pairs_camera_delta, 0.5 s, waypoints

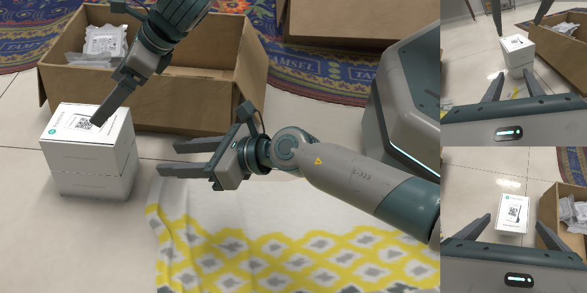R -217 -99 862, -61 51 60, 11 -70 70, 128. L -91 23 845, -82 5 56, 40 -64 65, 54. Camera 797, 0 -71 -71

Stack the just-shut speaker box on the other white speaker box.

done
